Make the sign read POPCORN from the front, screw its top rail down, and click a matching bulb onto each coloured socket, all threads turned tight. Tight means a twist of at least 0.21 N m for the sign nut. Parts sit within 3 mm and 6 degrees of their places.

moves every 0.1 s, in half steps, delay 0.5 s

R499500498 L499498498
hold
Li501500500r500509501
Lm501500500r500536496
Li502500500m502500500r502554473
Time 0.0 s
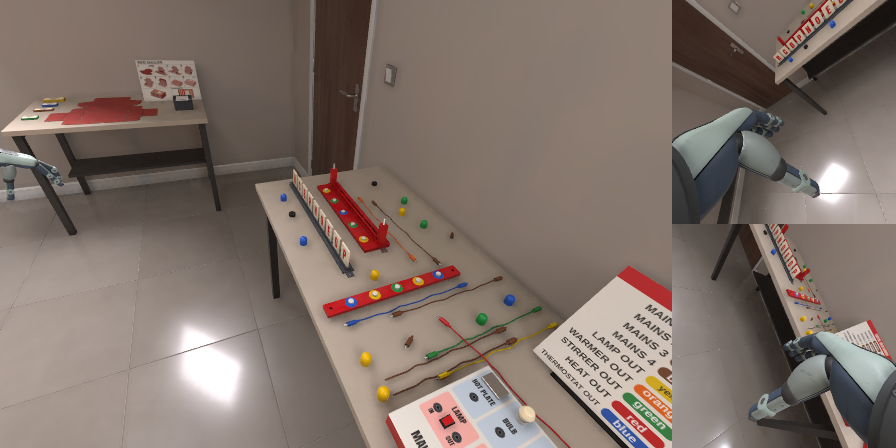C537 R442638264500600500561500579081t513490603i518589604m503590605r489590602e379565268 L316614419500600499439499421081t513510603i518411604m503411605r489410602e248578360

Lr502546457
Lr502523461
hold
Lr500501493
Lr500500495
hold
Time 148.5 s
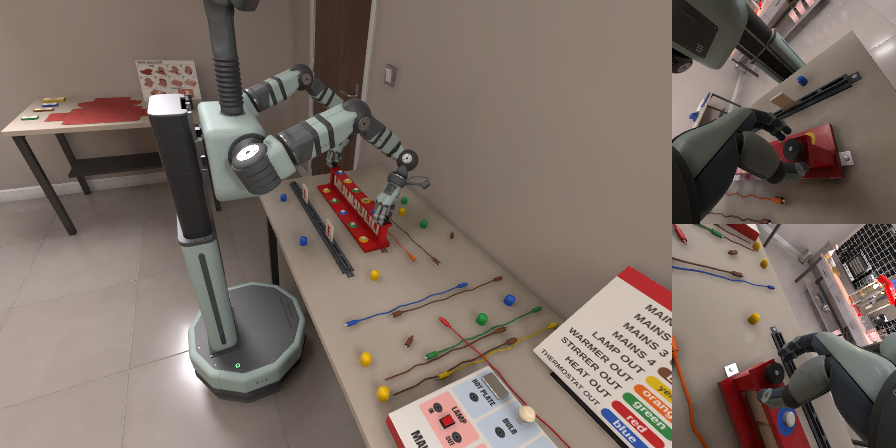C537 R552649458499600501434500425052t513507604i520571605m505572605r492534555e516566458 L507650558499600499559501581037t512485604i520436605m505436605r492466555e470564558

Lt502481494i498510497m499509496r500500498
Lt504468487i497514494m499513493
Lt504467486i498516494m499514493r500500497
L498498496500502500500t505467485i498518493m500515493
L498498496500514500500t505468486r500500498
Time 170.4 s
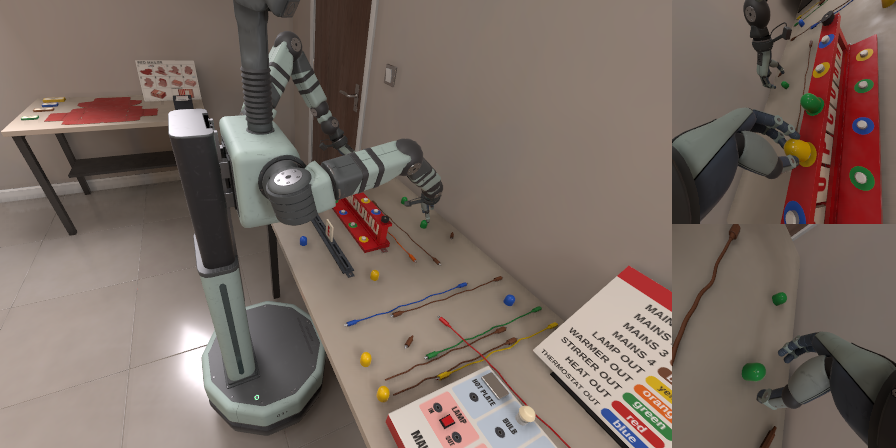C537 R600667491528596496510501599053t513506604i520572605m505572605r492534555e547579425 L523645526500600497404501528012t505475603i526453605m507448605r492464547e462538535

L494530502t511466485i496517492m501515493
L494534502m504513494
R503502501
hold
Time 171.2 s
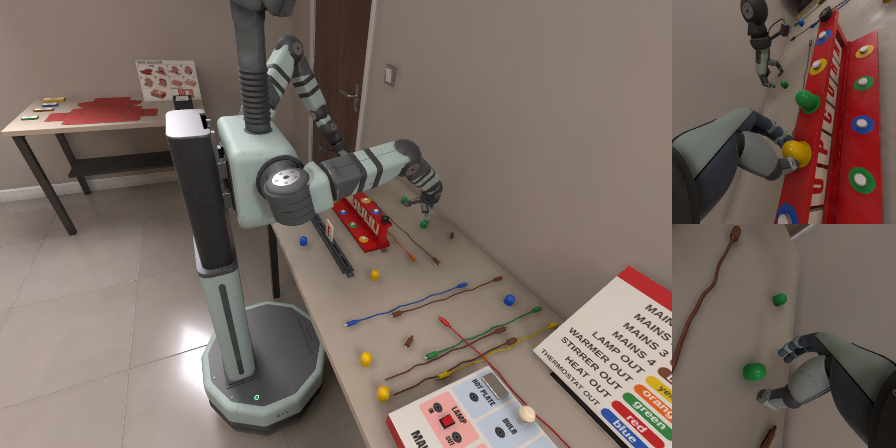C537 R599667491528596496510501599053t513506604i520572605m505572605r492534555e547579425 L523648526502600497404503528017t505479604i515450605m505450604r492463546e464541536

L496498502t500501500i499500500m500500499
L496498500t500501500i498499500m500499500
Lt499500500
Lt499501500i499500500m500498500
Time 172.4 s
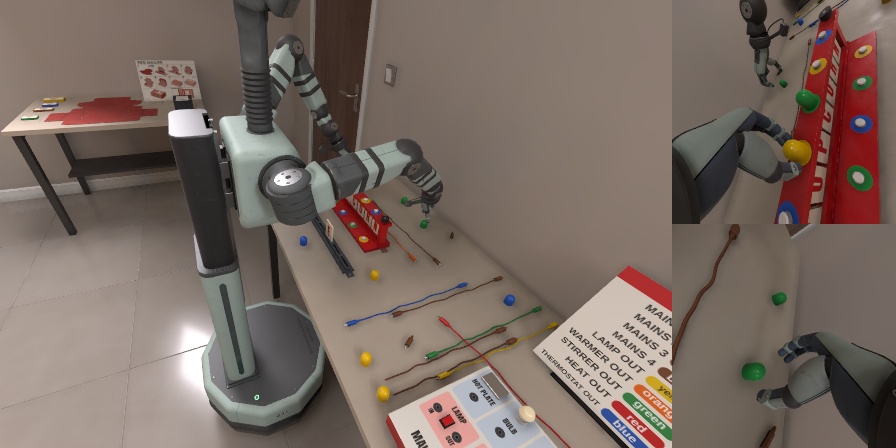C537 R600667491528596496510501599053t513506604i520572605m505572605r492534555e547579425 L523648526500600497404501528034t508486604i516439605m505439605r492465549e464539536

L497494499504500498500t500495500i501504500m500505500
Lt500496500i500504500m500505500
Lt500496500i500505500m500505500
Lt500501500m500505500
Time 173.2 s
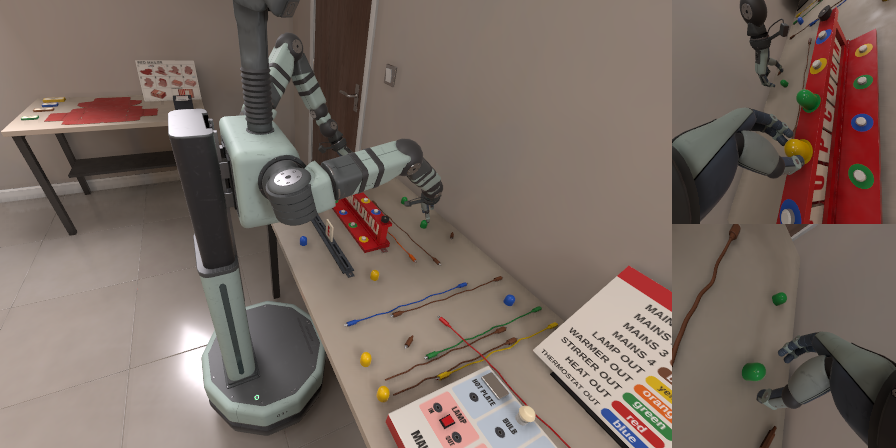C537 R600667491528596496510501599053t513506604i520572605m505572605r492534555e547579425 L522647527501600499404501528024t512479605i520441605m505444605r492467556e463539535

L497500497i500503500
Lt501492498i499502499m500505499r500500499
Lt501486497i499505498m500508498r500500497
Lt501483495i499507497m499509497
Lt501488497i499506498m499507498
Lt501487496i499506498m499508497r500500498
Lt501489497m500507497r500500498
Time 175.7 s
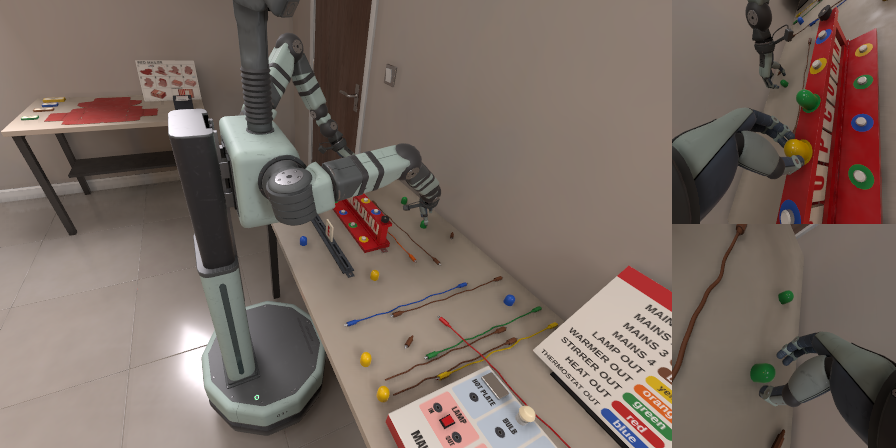C537 R599673491528596496511501599039t513513604i520565605m505565605r492534555e547583426 L523647526501600499404501528021t512480604i520445605m505446605r492466549e463539535

Rt500504500i500495500m500495500 L546468502506506498500i500491500r500500504
Rt500505500i500495500m500495500 L572486507507508497500t500503500
Rt500505500i500495500m500495500 L588504509509512496500m500499500
Rt500500499i500495500m500495500 L594518508511514495500
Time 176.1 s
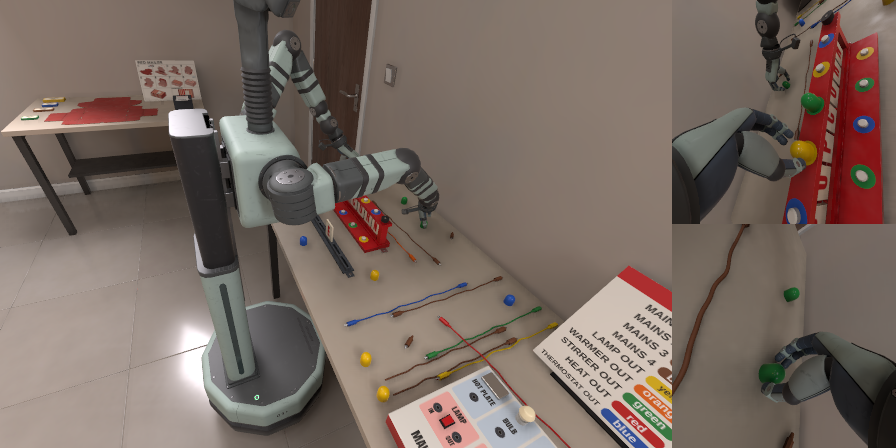C537 R599676491528596496511501599029t513517605i520559605m505559605r492534555e547585426 L523642527501600499404501528038t512487605i520437605m505436605r492466551e460535532

R497488497500498500500t500504499i500499499m500498499 L593526509511514495500
R494466496500492500500t501511498i499497499m500496498r500500498 L590532508510514494500
R483454496500484500500t502519495i499495498m500494497 L590536508510514494500
R459462495500476500500t502519495i499493498m500493497r500500497e502462484 L587538507512514493500
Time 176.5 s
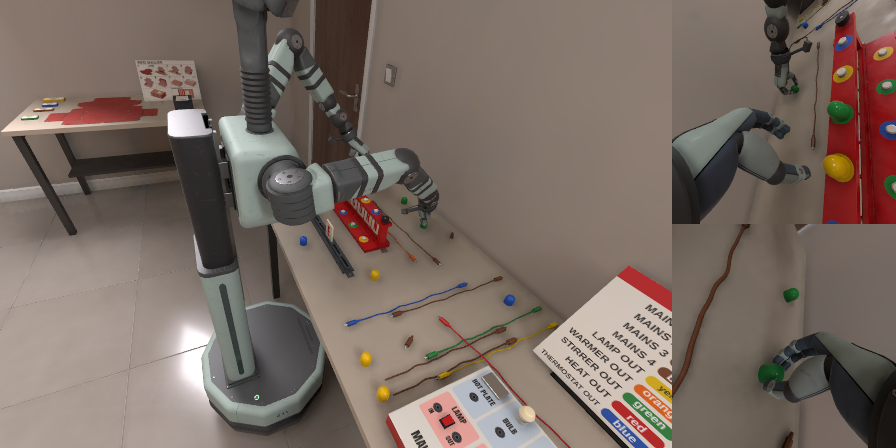C537 R599675491528596496511501599020t513521605i520553605m505554606r492534555e547585426 L537638528503600504406501535052t512493604i520429605m505428605r492466555e468536529

R441476494500470500500i499491497m500491496e502466484 L586542508512516493500
R432482494500466500500t501517495i498491497m499490496r500500498e498468490 L586546508510516494500
R428484493500464500500r500500498e495470493 L582550509511514495500
R426482494500464500500r500500498e493470494 L577554509510512494500
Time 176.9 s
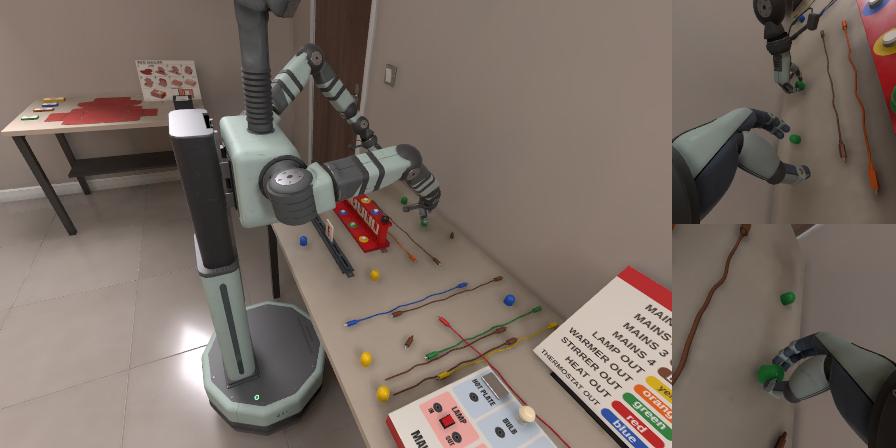C537 R598670491528596498505501600018t513522604i520553605m505553605r492534554e547580425 L558646531507599511411501545052t512493605i520429605m505428605r492466555e484547528

R430478493498466501500 L563554506508508494500
R435476495498470501500r500500498 L540550503505506496500
R450480495500480500500 L518534501
R475490497 L504514500
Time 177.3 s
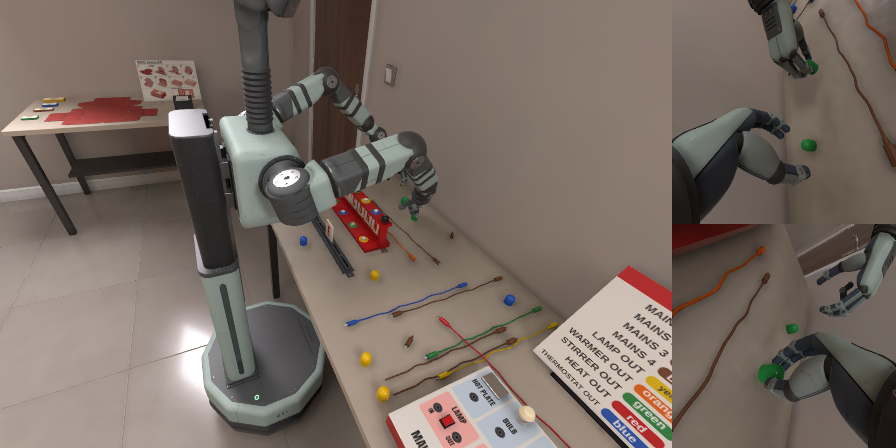C537 R584666491528596505481501598017t513523604i520552605m505553605r492534552e547571422 L577656533512598518417501555052t512493605i520429605m505428605r492466555e497565526

Rr500501498 L499500498502500499500
hold
hold
hold
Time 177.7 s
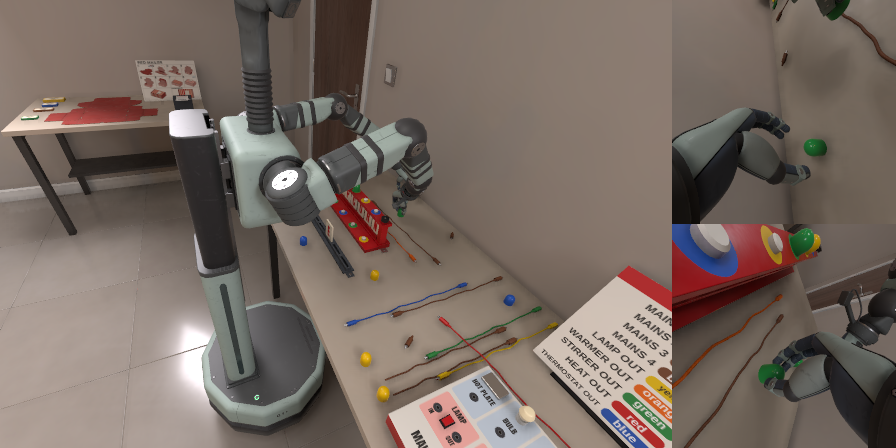C537 R571661490526596510460501592017t513523604i520552605m505553605r492534549e544564422 L587667534516597520420500559052t512493605i520429605m505428605r492466555e503581525

R497498499r499501499
R496498500 L496496500
hold
hold
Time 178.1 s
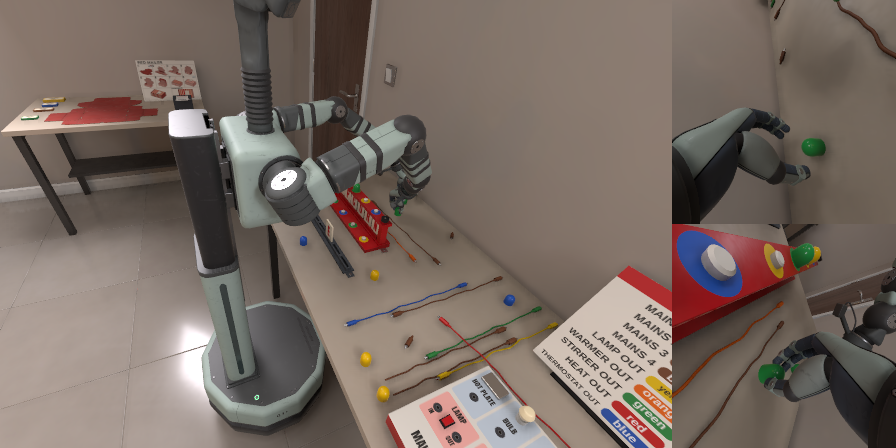C537 R570661490526596510460501592017t513523604i520552605m505553605r492535548e544563422 L587667534516596521420500559052t512493605i520429605m505428605r492466555e503582524

hold
R488484496 L498506494t501496500i500504500m500504500
R478468494 L497516493t501495500i500505500m500505500
R469458493 L497524493i500505500m500505500
R462454492 L496528495t500495500i500505500m500505500
R457454490 L497528497t500496500i500505500m500505500
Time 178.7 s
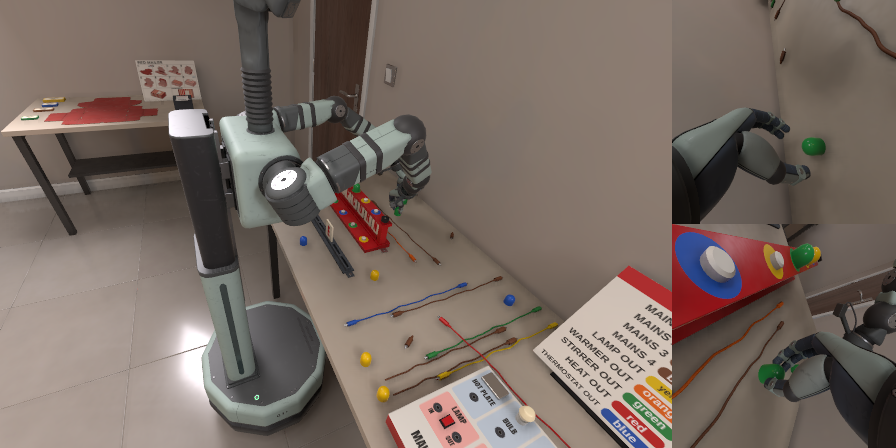C537 R570661490526596510460501592017t513523604i520552605m505553605r491536547e544563422 L587667534516596521420500559052t512493605i520429605m505428605r492466555e503581524

R454454489t500517495 L497522499t500496500i500505500m500505500
R452454488 Lt500496500i500505500m500505500
R449458487 Lt500496500i500505500m500505500
R446462486 Lt500496500i500505500m500505500
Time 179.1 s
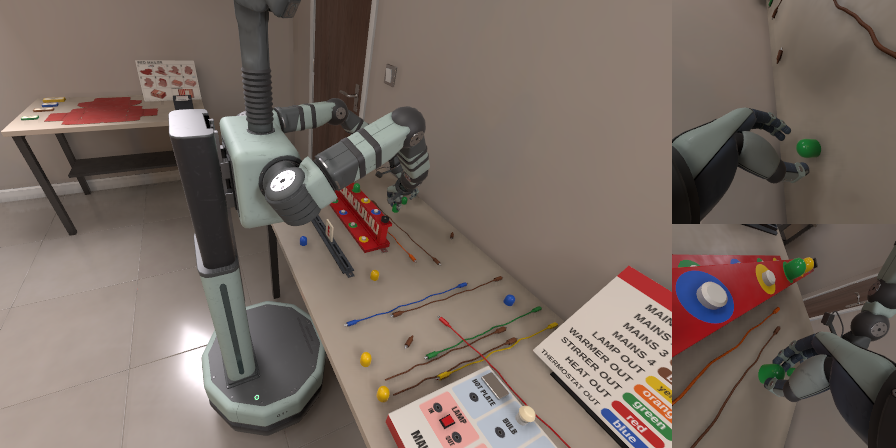C537 R565655489526596511460501592017t513523604i520552605m505553605r491536547e541555420 L587671533516596521420500559043t513489605i520433605m505433605r492466555e504585524

R444468486 Lt500496500i500505500m500505500
R440478486 L499500498t500496500i500505500m500505500
R437486485 Lt500495500i500505500m500505500
R439498484 L497498497t500495500i500505500m500505500
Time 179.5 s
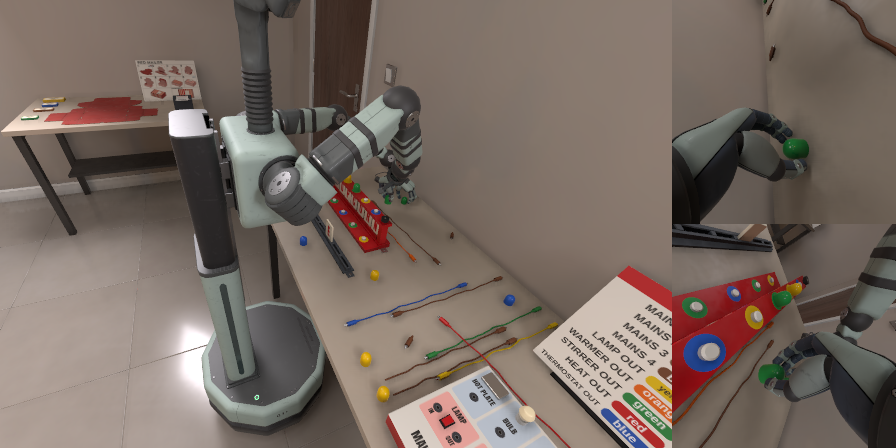C537 R555645487526596511460501592017t512523604i520552605m505553605r491536547e534544418 L587676533516596521420500559033t513484605i520439605m505439605r492466555e504588524

R440510486500498500500 L495494498t499500500i500501500m500503500
R444524486e501506513 L488478498502502499500t500493498i499503499m500503498
R452536488e508516518 L477456497502504499500t501486496i499505498m500505497r500500498
R459548489 L456436493500506500500t502481494i499508497m500507496
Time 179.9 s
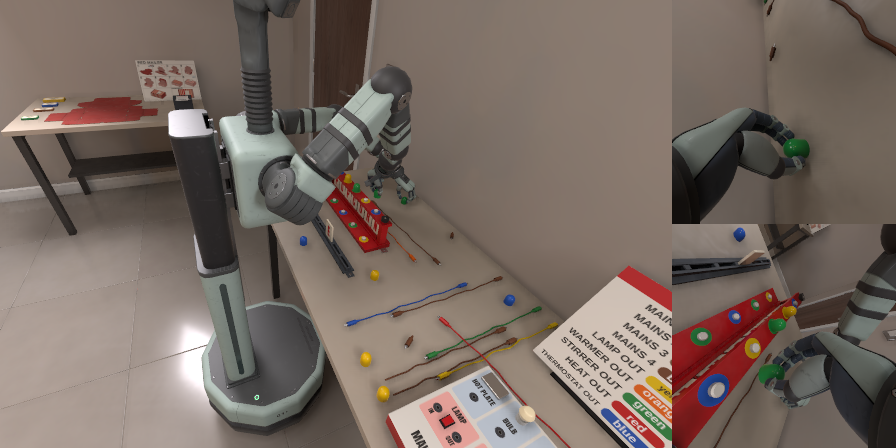C537 R543639485526596511460501592017t512523604i520552605m505553605r491536547e527536416 L587676533516596521420500559023t513480605i520445605m505445605r492466555e504589524

R465554493 L436426488500508500500r500500497
R476558495 L423424487500512500500i499509497m499509497
R488560498 L416426485498512501500r500500498
R501558502 L413432484498514501500r500500498e444416512
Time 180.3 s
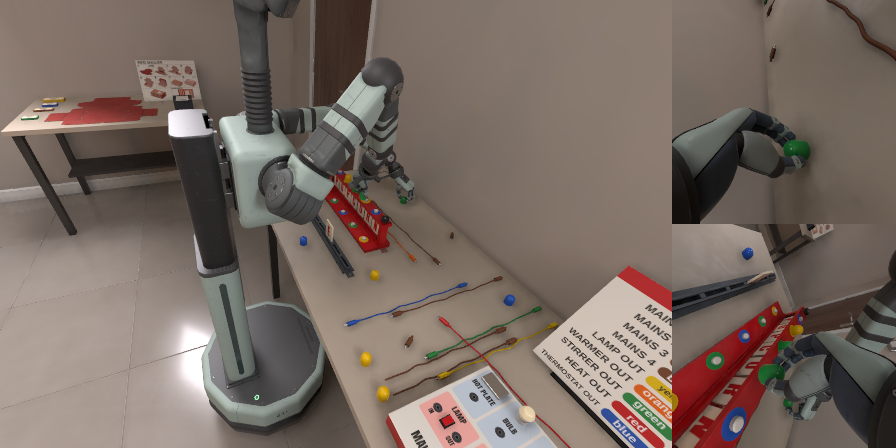C537 R531642482526596511459501591017t512523604i520552605m505553605r491536547e525536419 L585672533517596522420500560020t513479605i520447605m505447605r492466555e503582525

R509550505 L411438483501514502500e441424509
R510540504 L405444481501514502500r500500498e440430501
R510528502500500500500 L405448479501516502500
R506516500 L401454476498516501500r500500498
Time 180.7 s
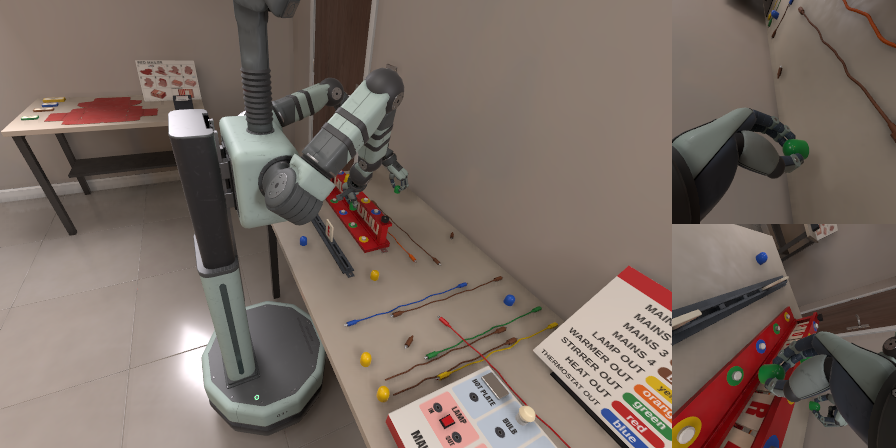C537 R525654481526596511459501591017t512523604i520552605m505553605r491536547e529545426 L571657531518596520424501565018t513477604i520447605m505447605r492466552e495560526

R502504499 L399460477498516501500
L396468479501516502500
L394474479501516502500r500499499
L394484479501516502500
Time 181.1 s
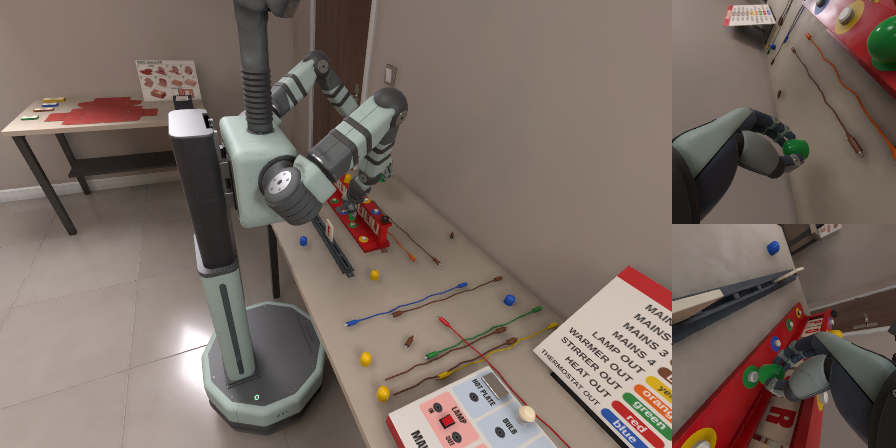C537 R527665482526596511459501591017t512523604i520552605m505553605r491536547e534553430 L552644528520596518431501573018t513477604i520447605m505447605r492466550e481543527

L394496479500516500500
L399516482498514501500
L410536486499512503500r500499499
L435558495501512502500
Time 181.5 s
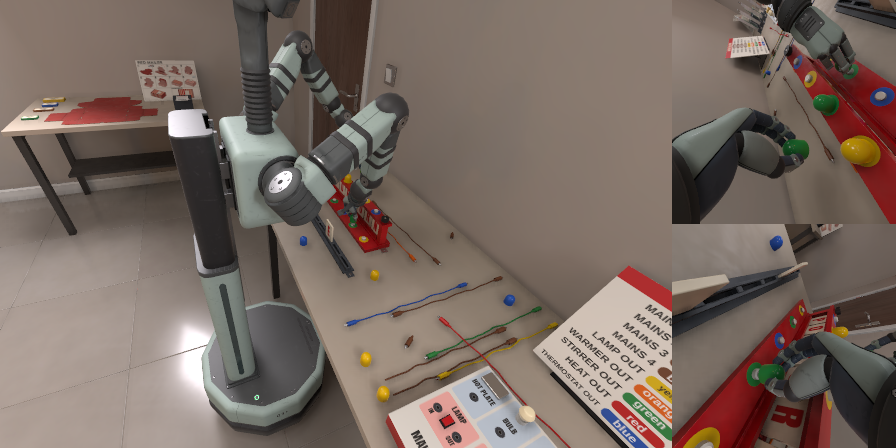C537 R527666482526596511459501591017t512523604i520552605m505553605r491536547e534554430 L531636524523596516440501580018t513477604i520447605m505447605r492466548e466532525

L464578502501512502500
L498590510501512502500
L522594517500510500500
L531582517500508500500
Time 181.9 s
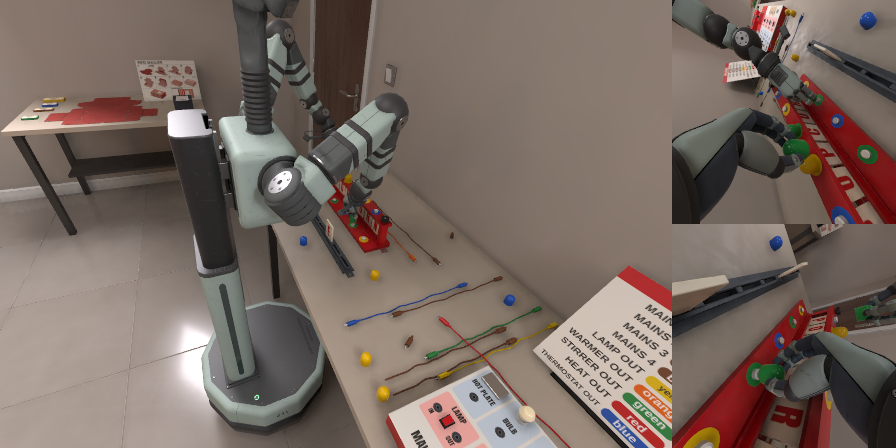C537 R527666482526596511459501591017t512523604i520552605m505553605r491536547e534554430 L509637520524596513449502586018t513477604i520447605m505447605r492465548e456530527

L529562512
L517532504502502499500
L504508500
L499498498
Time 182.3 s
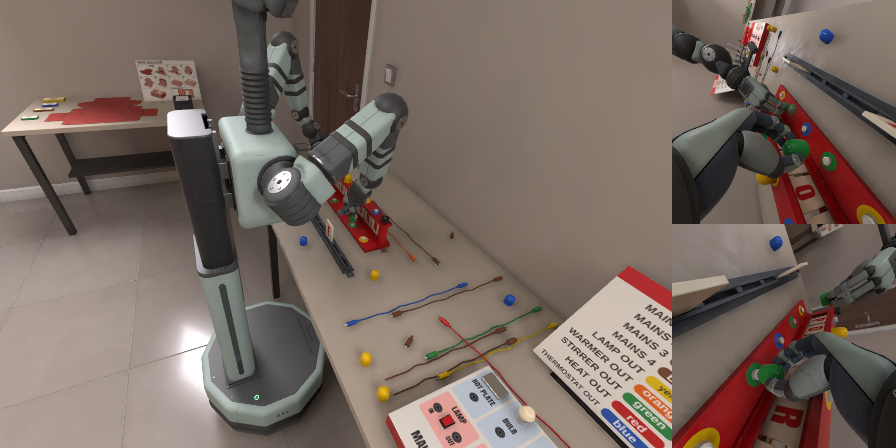C537 R527666482526596510459501591017t512523604i520552605m505553605r491536547e534554430 L503654521525596511457501590018t513477604i520447605m505447605r492464547e465545540

hold
hold
hold
hold
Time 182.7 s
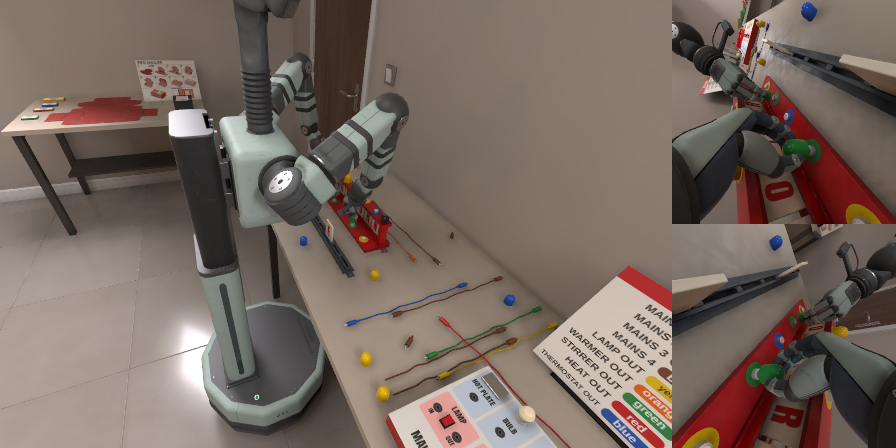C537 R527666482526596510459501591017t512523604i520552605m505553605r491536547e534554430 L508666524525596510460501591018t513477604i520447605m505447605r492464547e470553543

L501498497
hold
hold
L498500496
hold
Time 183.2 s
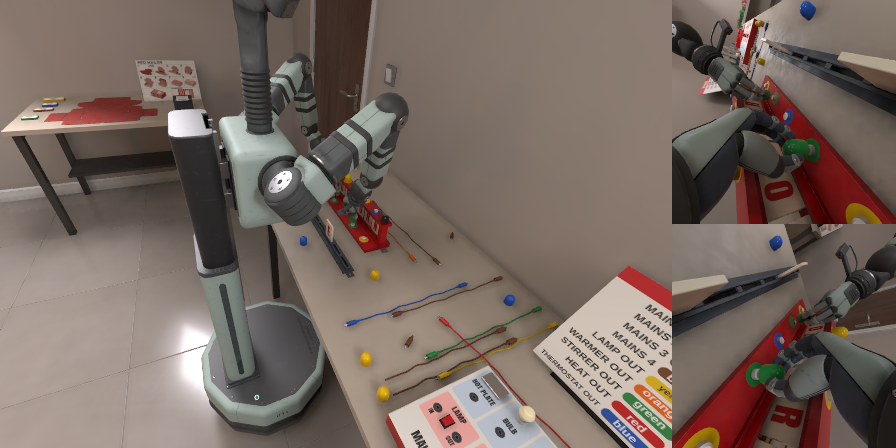C537 R527666482526596510459501591017t512523604i520552605m505553605r491536547e534554430 L508666524525596510459501591018t513477604i520447605m505447605r492464547e470553543

R499502498t502525491i498488496m500487494 L499502498t502475491i497513495m500513494
R502510499503500501500t503532486i498484494m500484492 L504506498496500502500t503469487i497517494m500516492
R503514501 L504512498
R502514499t503532486m499483492 L502512499t503468486m499516492
R499512498m498482491 L499512498
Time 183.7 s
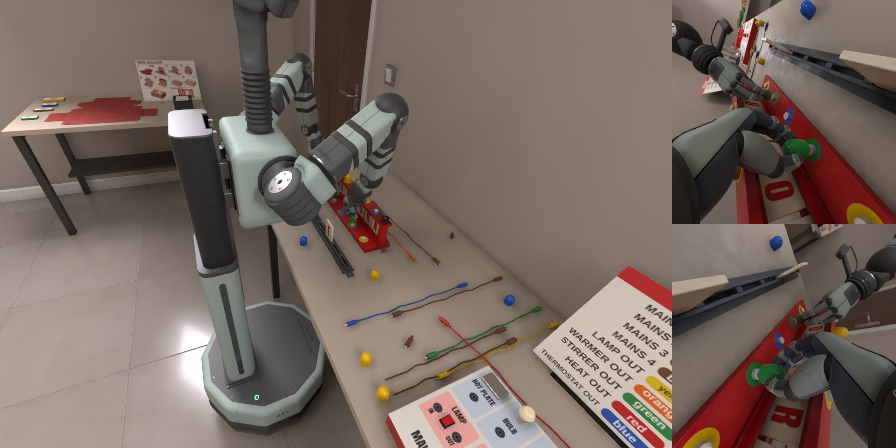C537 R527666482526596510459501591017t512523604i520552605m505553605r491536547e534554430 L509666524525596510459501591018t513477604i520447605m505447605r492464547e471553543

R497514497 L499514498t505467485
R499516498t506532486 L499516498
R502522499i497488495m505482491 L499518498
R504526500 L502518499
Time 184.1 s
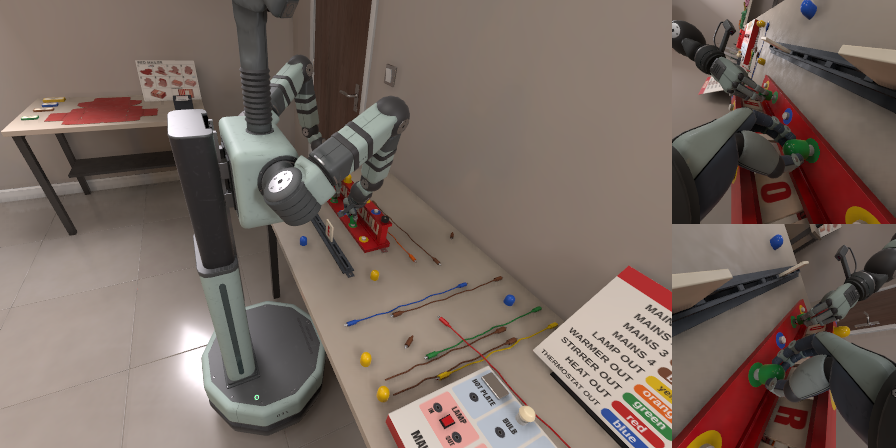C537 R528668483526596512459500591016t511523604i521551605m506553605r491536547e536557430 L509668524524597508460502591017t512477604i521449605m506447605r492464547e472556544

R504522500t505532485i497487494m504485492 L501524502501500502500
R504530500 L501530502
R506534500 L502534504
R508536499 L502534506
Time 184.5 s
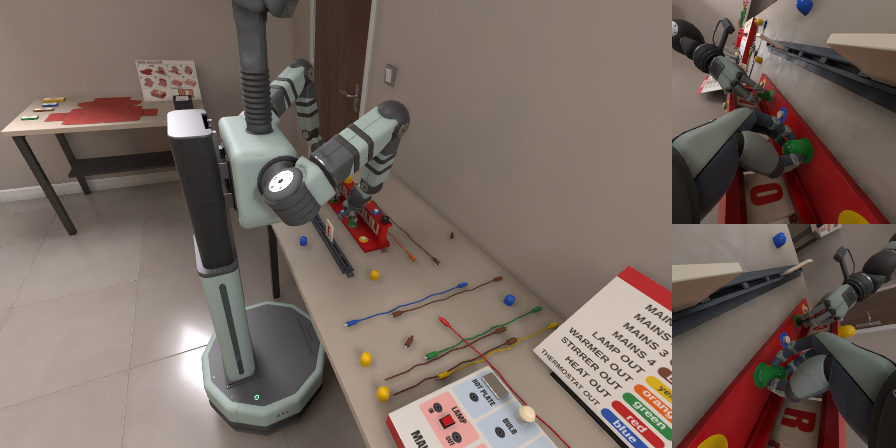C537 R527671482526596511459500591014t511524604i521549604m499552605r491536547e537560431 L509671524525596509459502591017t512477604i521449605m505447605r492464547e473559545

L502534506
hold
hold
R508514499t507531489i498491497m497486494 L500514506t506469488i498510496m500512495
